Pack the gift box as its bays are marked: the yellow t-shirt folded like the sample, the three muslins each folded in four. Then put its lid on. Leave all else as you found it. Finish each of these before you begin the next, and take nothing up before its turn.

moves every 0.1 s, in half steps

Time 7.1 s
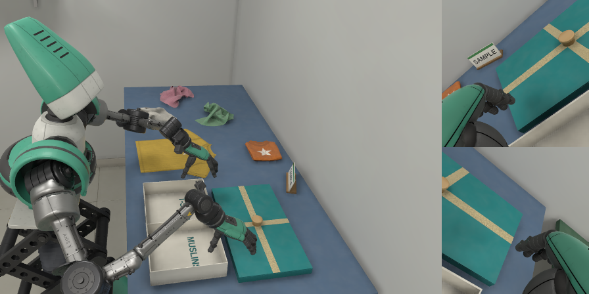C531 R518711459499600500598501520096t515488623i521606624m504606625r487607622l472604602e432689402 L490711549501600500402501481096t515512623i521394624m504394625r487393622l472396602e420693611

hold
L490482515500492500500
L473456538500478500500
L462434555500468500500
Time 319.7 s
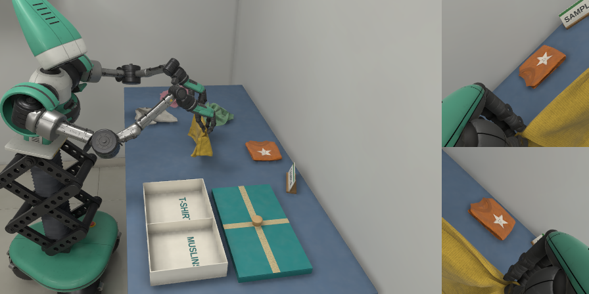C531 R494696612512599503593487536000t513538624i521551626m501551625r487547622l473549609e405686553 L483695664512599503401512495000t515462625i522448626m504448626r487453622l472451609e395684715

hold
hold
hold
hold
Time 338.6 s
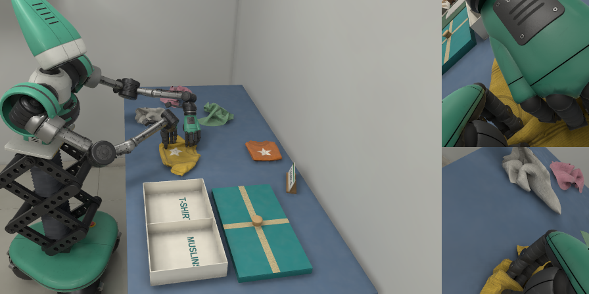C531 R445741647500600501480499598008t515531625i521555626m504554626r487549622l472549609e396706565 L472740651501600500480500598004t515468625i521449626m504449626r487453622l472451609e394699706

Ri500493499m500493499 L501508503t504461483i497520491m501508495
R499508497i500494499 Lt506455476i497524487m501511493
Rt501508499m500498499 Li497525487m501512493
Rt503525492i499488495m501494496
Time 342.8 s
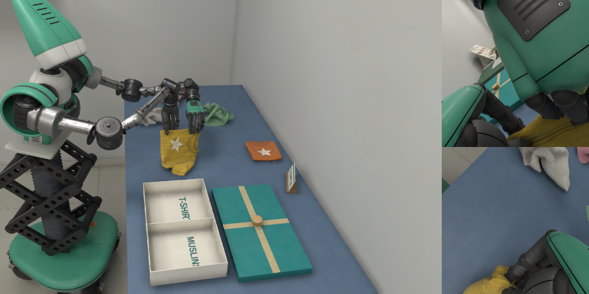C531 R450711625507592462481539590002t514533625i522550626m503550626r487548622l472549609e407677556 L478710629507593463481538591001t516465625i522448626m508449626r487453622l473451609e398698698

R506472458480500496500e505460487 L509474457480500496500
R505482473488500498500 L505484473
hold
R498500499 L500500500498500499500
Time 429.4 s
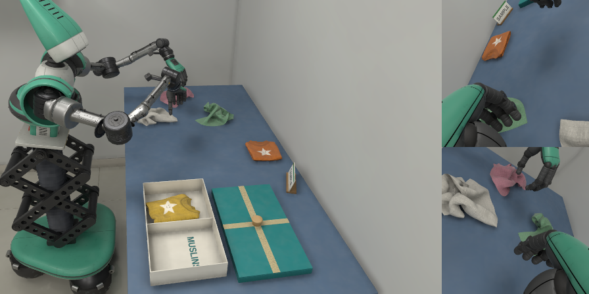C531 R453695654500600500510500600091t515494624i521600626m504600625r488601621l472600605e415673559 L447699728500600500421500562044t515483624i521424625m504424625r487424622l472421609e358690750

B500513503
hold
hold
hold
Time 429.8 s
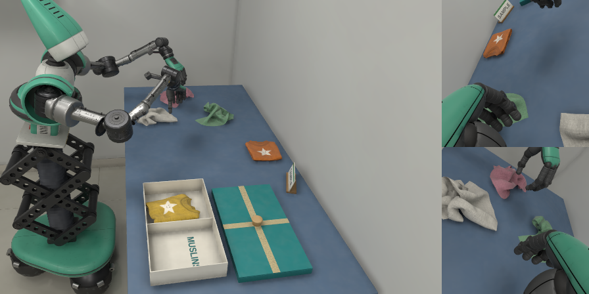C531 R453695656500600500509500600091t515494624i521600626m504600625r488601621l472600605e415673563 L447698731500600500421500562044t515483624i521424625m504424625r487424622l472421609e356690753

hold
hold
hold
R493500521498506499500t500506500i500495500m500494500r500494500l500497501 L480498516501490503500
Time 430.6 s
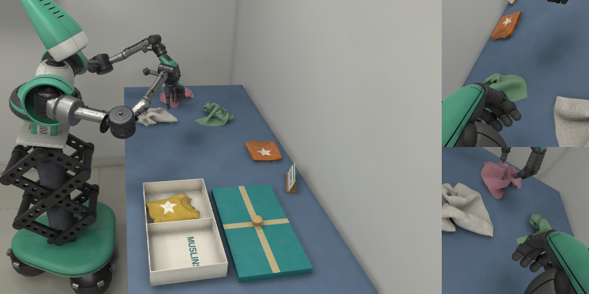C531 R450696667499600498521502598063t515508624i521586625m504585625r488585621l472592608e417672569 L436698739496600501412496547044t515483624i521424625m504424625r487424622l472421609e347689758

R487502554497516501500t500501500i500497500m500496500r500495500l501491502 L452492540502476508500
R485504553497516501500t501511499i500494500m500498500r500496500l500491500 L452494540502476508500
R485504553497516501500t500500499i500498500m500498500l500499500 L449494541502476508500
R485504553497516501500t500503500i500495500m500495500r500496500l500496500e504484543 L449494541502476508500
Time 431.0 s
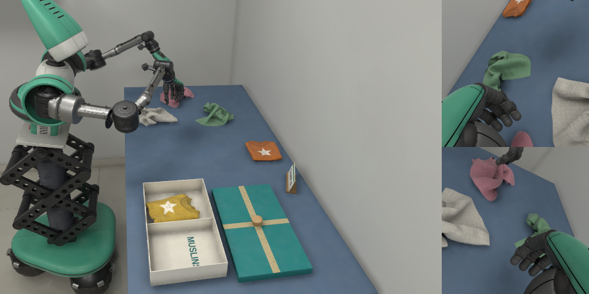C531 R447697677498600496530505595050t515516624i521580625m504581625r488580621l472582609e418671578 L428697746491600502406491534044t515483624i521424625m504424625r487424622l472421609e336685762

R483504554496516500500i500499500m500498500l500496500 L449492541503476506500
R483504552496516500500t501517498i500491499m500497499l500496500 L451494542503474506500
R483504552497516501500t500501500i500498500m500498500l500499500 L451494542502474508500
R485504553497516501500t500507499i500496500m500497500 L451494542501476507500
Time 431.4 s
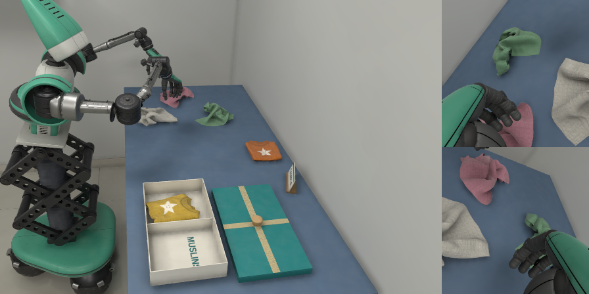C531 R444698689496600493542508590039t516522624i521575625m504576625r488577621l472579609e418668588 L416695755485599501402485514044t515483624i521424625m504424625r487424622l472421609e324677765

R486504552497516501500t499494501i500502501m500499501 L453494538502478505500e425396505
R491502534i500501500e496494529 L469496524503486504500e445408500
Rm500501500 Le482452500
hold
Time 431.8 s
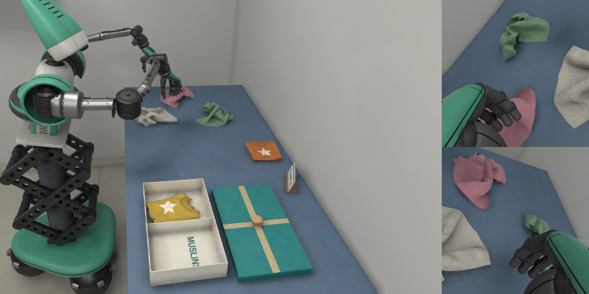C531 R442698694496600492547509588043t515518624i521576625m504576625r488577621l472579609e418666595 L411695759483599501402483506044t515483624i521424625m504424625r487424622l472421609e314662766

hold
hold
hold
hold
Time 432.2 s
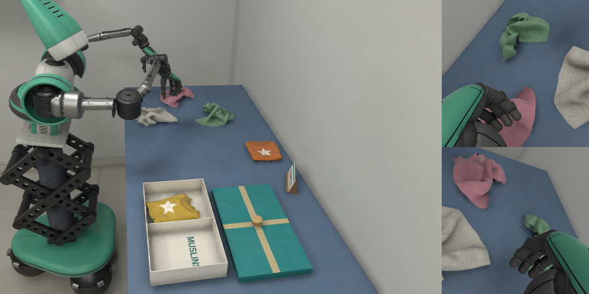C531 R442699694496600492547509588043t515518624i521576625m504576625r488577621l472579609e418666595 L411695760483598501402483506044t515483624i521424625m504424625r487424622l472421609e314662766

R497496501 L497498501e496488500
L497500501
hold
hold
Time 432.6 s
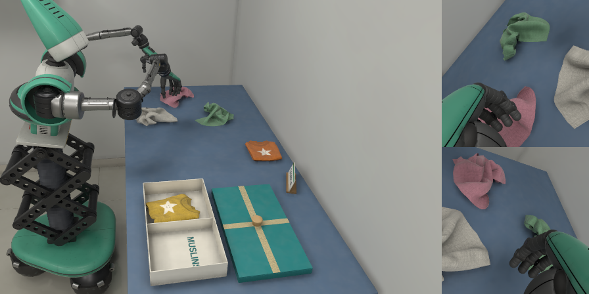C531 R442698695496600492547509588043t515518624i521576625m504576625r488577621l472579609e418666595 L411695760483599501402483506044t515483624i521424625m504424625r487424622l472421609e313660765

hold
hold
R502522513501504498500t500503500i500499500r500497500l500497500 L503522490502486496500t500499500r500502500l500503500
R505544525504506497500t501511498i500495499m500497499 L509544480501474494500t500491499i500504500m500502500
R505556532504508497500t500503500i500499500m500499500 L510558473500468491500t500498500i500502500r500502500l500501500
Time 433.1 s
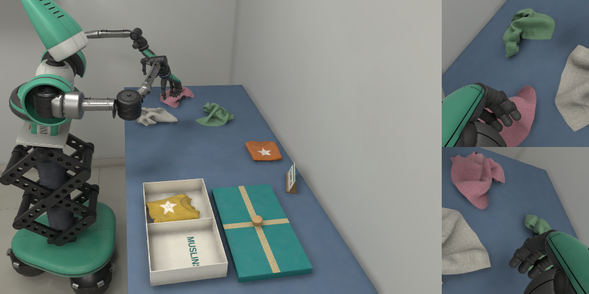C531 R442701696496600493548508587042t515519624i521576625m504576625r488576621l472578609e417668597 L411698759484599501401484500043t515482624i521424625m504424625r487424622l472423609e311655765

R505554532504508497500t501510498i500495499m500497499 L511560474501468489500t500493499i500504500m500502500l500501500
R505554534505508496500t500495501i500501501m500499501 L510560476504468488500t501484496i500509498m500506499
R505554532506508497500 L510558473503466490500t500502500i500500501m500501500
R505554532506508497500i500502501 L510558473503466490500
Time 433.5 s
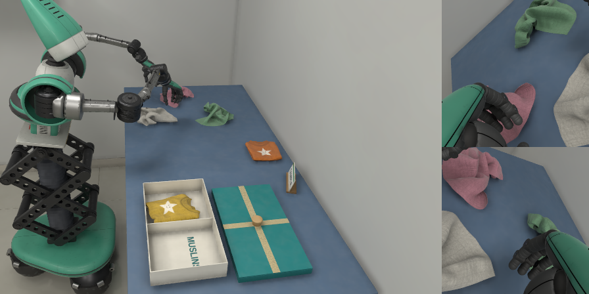C531 R443712703498600496553505585034t515525624i521573625m504574625r488574621l472576609e416673602 L414710754491600499403491478025t516470622i521431624m504428625r487426622l472424609e311654764

R505554532505508496500 L510558473503466490500i500495501
R505556534504508497500e489518528 L509560475503468490500t500505501
R504554531504508497500e489516528 L509558475503470490500
R504546522504506497500e491506520 L508550481501480494500
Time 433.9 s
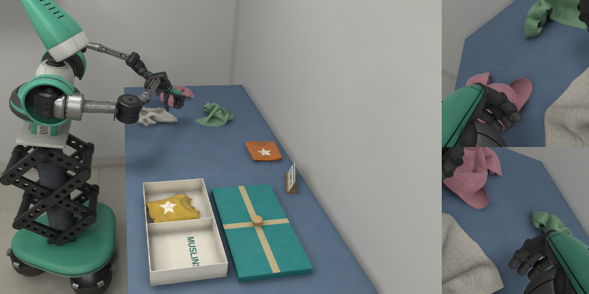C531 R445725711500600499559501581039t515520624i521574626m504574626r488574621l472576609e414678608 L416724748498600500411498454038t515480624i521427625m504427625r487426622l472424609e315666766

R501538514e495498513 L507540488
R500534509e496500512 L504536493
R500536509e494510511 L502538492
R500536509 L503536495
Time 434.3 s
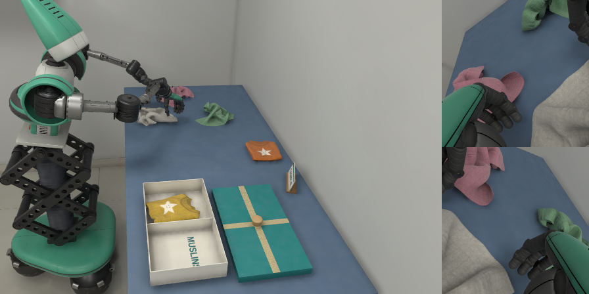C531 R445732713500600500559500580039t515520625i521574626m504574626r488574621l472576609e413678610 L417731746500600500413500450038t515480624i521427625m504427625r487426622l472424609e316675765

R501538507 L503536495
R500538509 L504536493
R501534507 L504534493
R500522504 L502522496
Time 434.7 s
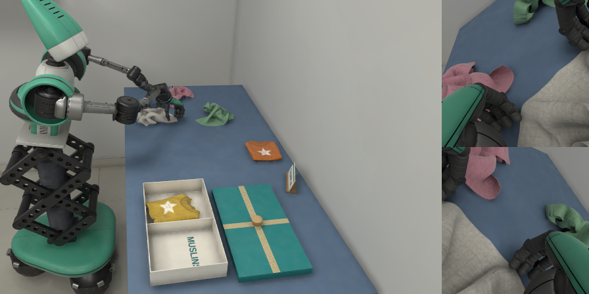C531 R445740715500600500559500580039t515520625i521574626m504574626r488574621l472576609e411682613 L418739744500600500413499451038t515480624i521427625m504427625r487426622l472424609e317681764

L501508498
hold
hold
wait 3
R501500498 L501498498
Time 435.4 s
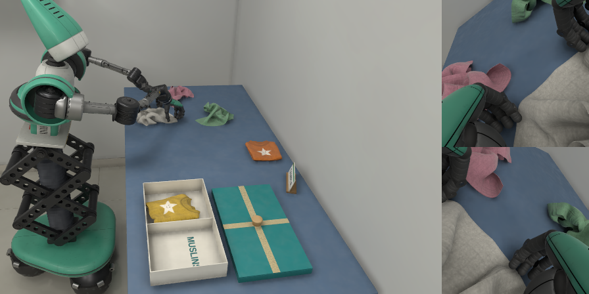C531 R445741715500600500559500580039t515520625i521574626m504574626r488574621l472576609e410682613 L418740744500600500413500451038t515480624i521427625m504427625r487426622l472424609e318682764

hold
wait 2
R500500500 L500500500
R500504500 L500504500
R500506500 L500506500
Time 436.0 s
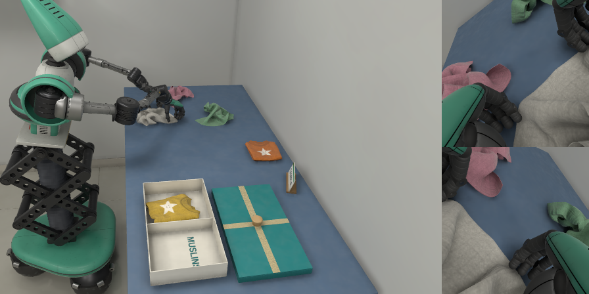C531 R445742715500600500559500580039t515520625i521574626m504574626r488574621l472576609e410683613 L419740744500600500413500451038t515480624i521427625m504427625r487426622l472424609e318682764

R500508500 L500508500
R500508500 L500506500
R500510500 L498508499
hold
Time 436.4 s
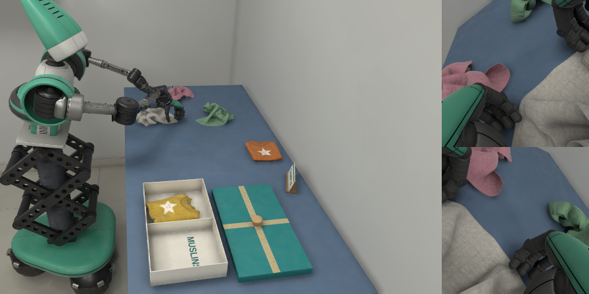C531 R445742715500600500559500580039t515520624i521574626m504574626r488574621l472576609e410683614 L419741744500600500413500451038t515480624i521427625m504427625r487426622l472424609e318683764

R500508500 L500508500
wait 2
Li501499500
hold
Lt500499500
Rt501500500
Rt500505500i500494500m500494500r500495500l500496500 Lt500495500i500504500m500504500r500505500l500504500
hold
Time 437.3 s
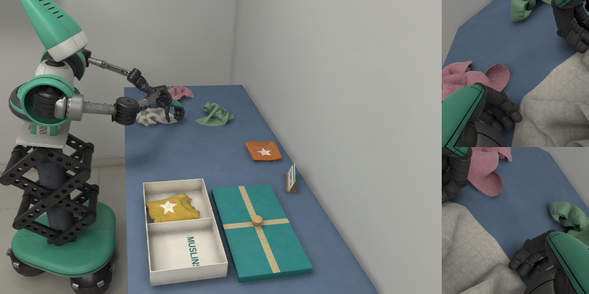C531 R445742715500600500559500580038t515520624i521573626m504573626r488573621l472576609e410683614 L419741744500600500413500451037t515480624i521427625m504427625r487427622l472425609e318683764

Ri500494500m500494500r500495500l500496500 Lm500504500r500505500l500504500
Rt501505500i500494500m500494500r500495500l500495500 Lt500496500i500504500m500504500r500505500l500505500
Ri500494500m500494500r500495500l500495500 Lt500496500m500504500r500505500l500505500
Rt501505500i500494500m500494500r500495500l500495500 L499506502i500503500m500504500r500505500l500505500
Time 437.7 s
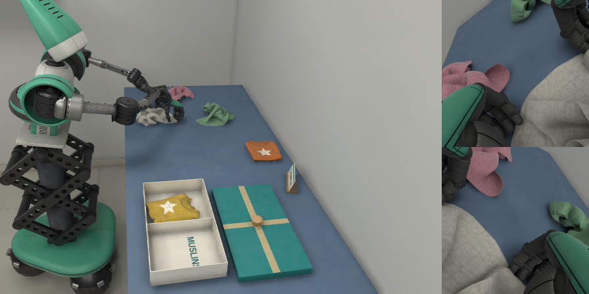C531 R445742715500600500559500580025t515524624i521565626m504564626r488566621l472569609e410683614 L419741744500600500413500451028t515475624i521432625m504433625r487434622l472431609e318683764

Rt500505500i500493500m500494500r500495500l500495500 Lt500496500i500503500m500504500r500505500l500506500
Rt500505500i500494500m500494500r500495500l500495500 Lt500496500i500503500m500504500r500505500l500506500
Rt500505500i500493500m500494500r500495500l500494500 L500508500t500496500i500503500m500504500r500505500l500506500
Rt500505500i500493500m500494500r500495500l500494500 Lt500495500i500503500m500504500r500505500l501506500
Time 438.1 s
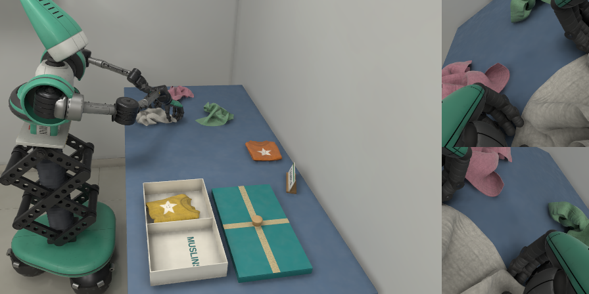C531 R445742715500600500559500580014t515529625i521558626m504557626r488560621l472563609e410683614 L419741744500600500413500451020t515472624i521435625m504438625r487440622l472438609e318683764

Rt500506500i500493500m500494500r500495500l500494500 Lt500495500i500503500m500504500r500505500l501506500
Rt500506500i500492499m500494500r500495500l501494500 Lt501495500i500503500m500504500r500505500l500506500
Rt500506500i500493498m500494499r500495500l501494500 L501506503t501495500i500504500m500504500r500506500l500506500
Rt501506499m500495499r500495500l500494500 Lt501495500m500504500r500506500l500506500
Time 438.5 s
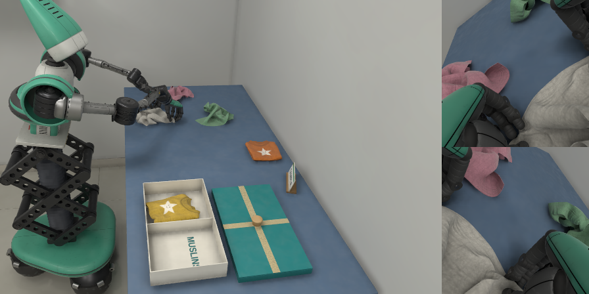C531 R445742715500600500559500580001t514533625i521549625m504550626r488553622l473555610e410683614 L419741744500600500413500451010t515466624i521439625m504443625r487447622l472447610e318683764

Rt501508498i500496499r500493500l500493500 L501508503t500495500i500504500m500505500r500506500l500505500
Rt503525491i498487495m500493497 Lt500495500i500504500m500505500r500505500
Rt505538482i497480490m501489494 Lt500495500i500504500m500505500
Rt507543476i497476487m501488492 Lt500494500i500504500m500505500
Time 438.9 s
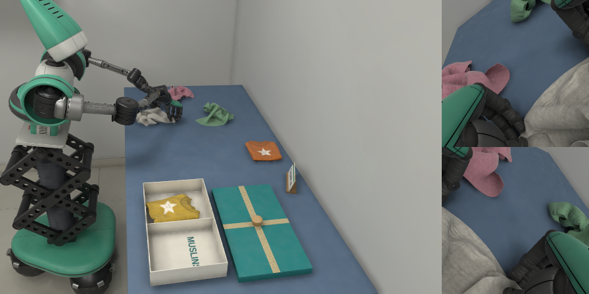C531 R445742715500600500559500580000t514535625i520549625m503549626r488547622l472549610e410683614 L419741744500600500413500451002t515463625i521443625m504448626r487453622l472451610e318683764

Rt507542477 L499508502t500493500i500505500m500506500
Rm501487493 Lt500498499i500505500
L499508502i500505500m500501499
Rt506542477 Li499507499
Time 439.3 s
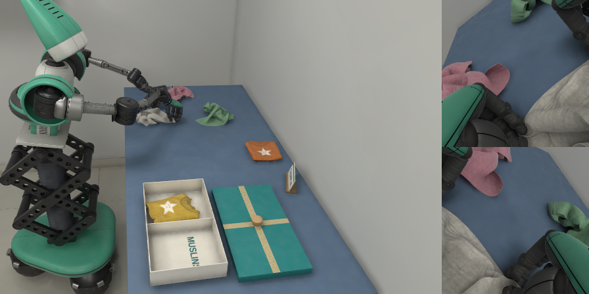C531 R445742715501600500559500580000t515535624i522549625m506550626r488547622l472549610e410683614 L419741744500600500413500451000t515462625i522447626m504451626r487453622l472451610e318683764

Rm499486492 Li499507498
Lt501491498i499504498m500503499
Lt503476491i499511495m501508497
Lt505462480i498519490m501511494
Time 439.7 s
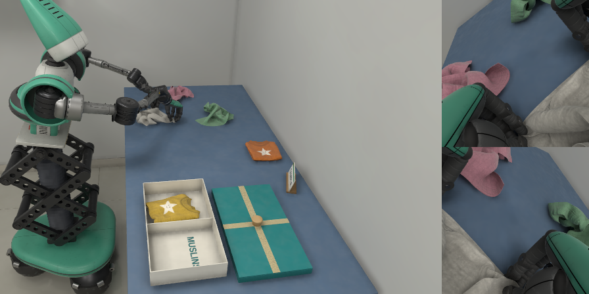C531 R445742715501600500559499580000t515536624i522549625m504550626r488547622l472549610e410683614 L419741744500600500413500451000t515460625i521448626m504451626r487453622l472451610e318683764

Lt506459476i498523488m502513493
R501510498
Lm503510494
hold
Lt507460477i498525488m503510494
L499508502
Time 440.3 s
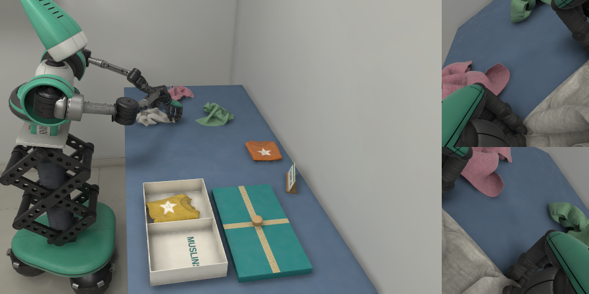C531 R445742715501600500559499580000t515536624i522550625m504550626r488547622l472549610e410683613 L419741744500600500413500451000t514458624i521447626m503454625r487453622l472451610e318683764

hold
Rm501485492
Lt507460476
Li497526487
hold
R503508499
L500508500
R503510499
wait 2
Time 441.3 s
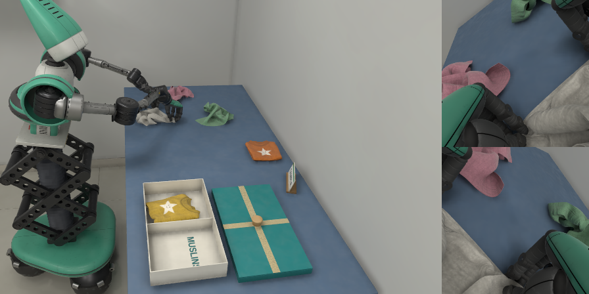C531 R445742715501600500559499580000t515536624i522550626m504550626r488547622l472549610e410683614 L419741744500600500413500451000t515458624i522448626m503454624r487453622l472451610e318683764

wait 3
R502494496 L500490500
R500476496 L500474500500504500500
R501462498 L503460499500506500500m503510494
R498456499 L498458499i496526487
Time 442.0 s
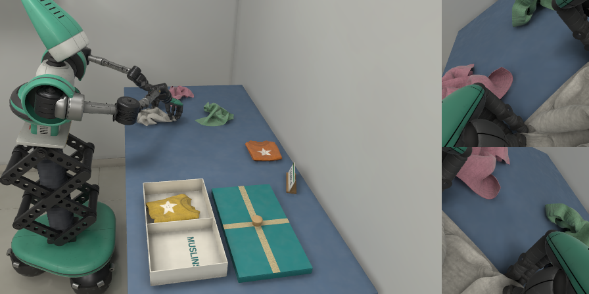C531 R445738715500600500559500580000t515536624i522550626m504550627r488547622l472549610e411682612 L419737744500600500412500452000t515458624i522447626m503454624r487453622l472451610e317680764

R496456498 L498458499500504500500
R496456498499500502500 L498458499500506500500
R499456497 L501458498500506500500
R500456496 L501456498500506500500
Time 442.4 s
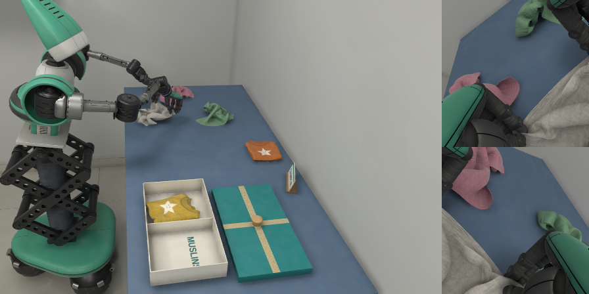C531 R445729715500600500560500580000t515536624i522550626m504550627r488547622l472549610e412678612 L418728744500600500410500455000t514458624i522447626m503454624r487453622l472451610e317675765

R499446488e510472485 L507446495500514500500
R499434481e513466480 L513432493500524500500
R501428473e514464474 L516426491500530500500
R501426473 L517424489500530500500
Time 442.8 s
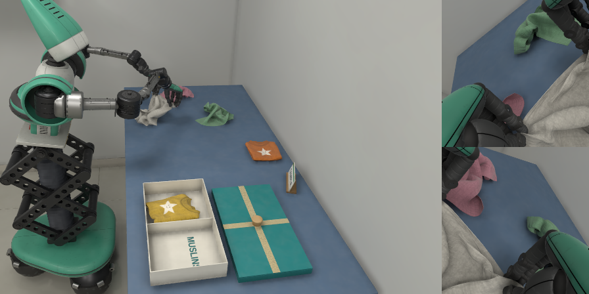C531 R445719712500600500560500580000t515536624i522550626m504550627r488547622l472549610e414672608 L420718743500600500406500466000t514457624i522447626m503454625r487453622l472451610e317672766

R502424474 L517428489500530500500
R502426474 L517428489500530500500
R502426474 L517426489500530500500
R502428474 L520426488500530500500
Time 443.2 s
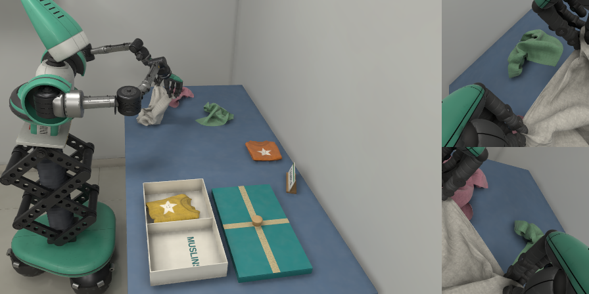C531 R445704707500600500560500580000t515536624i522550626m504550627r488547622l472549610e416666603 L423703741500600500401500486000t514457624i522447626m503454625r487453622l472451610e323678765

R507434470499502502500 L526434482500528500500
R513442464499506502500e504470475 L534444475499528502500
R515448458500508500500e505470469 L539450469499528502500
R515448458500508500500 L542450468500528500500
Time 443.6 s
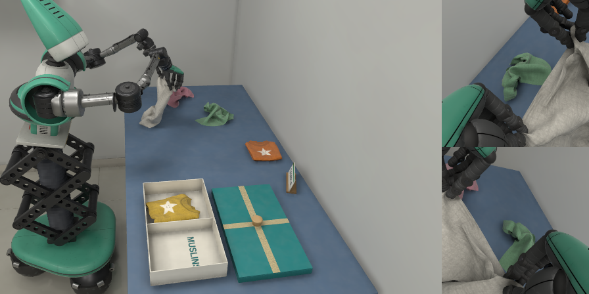C531 R447691700500600500562501579000t515536624i522550626m504550627r488547622l472549610e417660598 L429690737499600500400499507000t514457624i522447626m503454625r487453622l472451610e338683762

R515448458500508500500 L539448469501528498500
R514448460500508500500 L538446471501528498500
R516448461500508500500 L537448472500528500500
R516448461499508502500 L538450471500526500500
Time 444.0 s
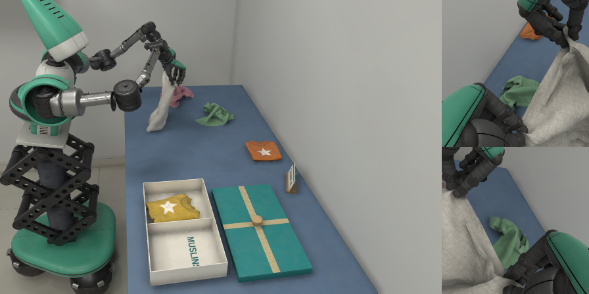C531 R451679691500600500567500575000t515536624i522550626m504550627r488547622l472549610e418656593 L438678730500600501404499528000t514457624i522447626m503454625r487453622l472451610e353682757

R516448461499506502500 L538450471498528499500
R513450462500506500500 L536450471499526497500
R510468473 L523468483501516498500
L509486491500506500500t507462477
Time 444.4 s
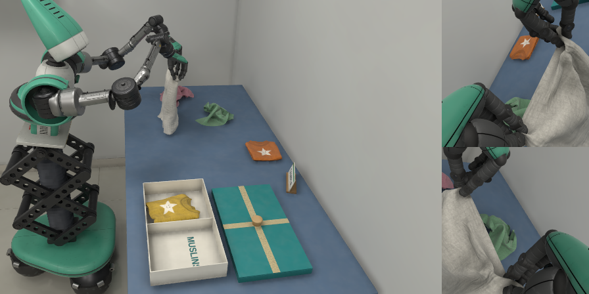C531 R453671684499600500569500572000t515536624i522550626m504550627r488547622l472549610e417652589 L445669725500600500410500543000t514456624i522447627m504457623r487453622l472451610e365677752

L500500500
hold
hold
hold
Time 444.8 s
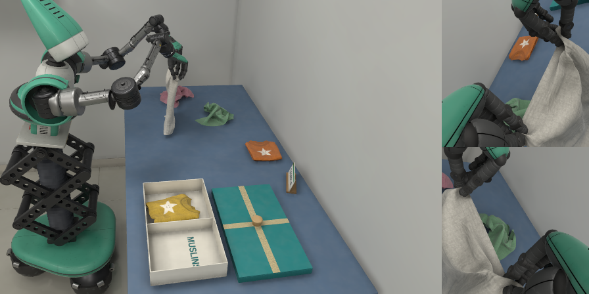C531 R454670684499600500569500572000t515536624i522550626m504550627r488547622l472549610e417652589 L445669725500600500410500544000t514456624i522446627m504457623r487453622l472451610e365677751

R498498499500502500500
hold
hold
R500500500
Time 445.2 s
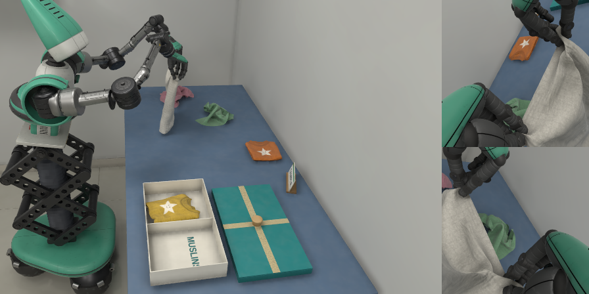C531 R454670684500600500570500571000t515536624i522550626m504550627r488547622l472549610e417652589 L445669725500600500410500544000t514456624i522446627m504457623r487453622l472451610e365677751

hold
hold
hold
hold
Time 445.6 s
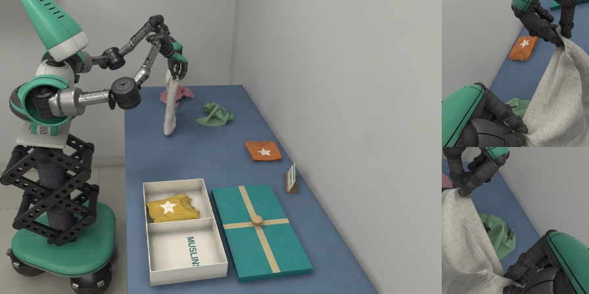C531 R454670684500600500570500571000t515536624i522550626m504550627r488547622l472549610e417652589 L445669725500600500410500544000t514456624i522446627m504457623r487453622l472451610e365677751

hold
hold
hold
hold
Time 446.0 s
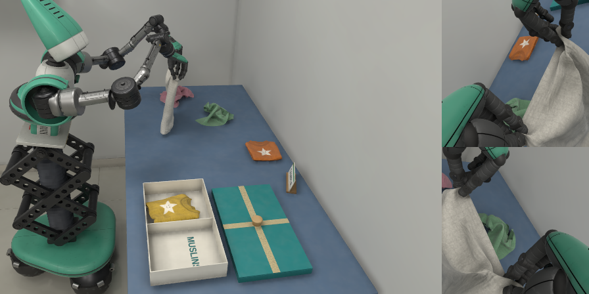C531 R454670684499600500570500571000t515536624i522550626m504550627r488547622l472549610e417652589 L445669725500600500410500544000t514456624i522446627m504457623r487453622l472451610e365677751

hold
hold
hold
hold
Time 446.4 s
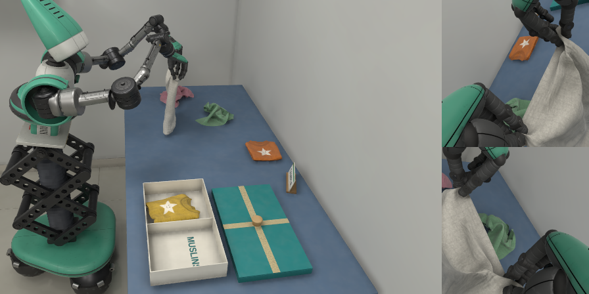C531 R454670684499600500570500571000t515536624i522550626m504550627r488547622l472549610e417652589 L445669725500600500410500544000t514456624i522446627m504457623r487453622l472451610e365677751

hold
R492480477499500502500 L492480480501502503500
R485460456499500506500 L486460458499502506500
R481448442498500508500e496476461 L483448443498504508500e526466485
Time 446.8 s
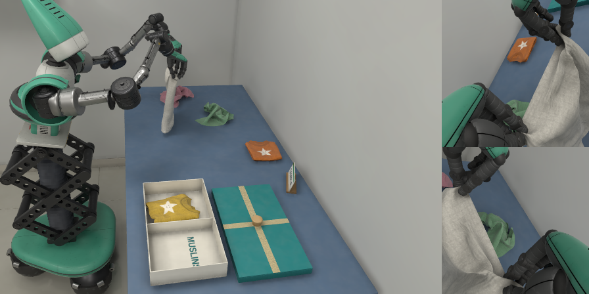C531 R453668681499600499570501571000t515536624i522550626m504550627r488547622l472549610e417651586 L444667723499600500411499545000t514456624i522446627m504457623r487453622l472451610e367675750

R481448442498500508500 L483448443498504508500e518454492
R481450447498500508500 L483450448498504508500e512446495
R481454447498500508500 L481454447498502508500e511450492
R478468439496500512500 L478468439496502512500e509458491
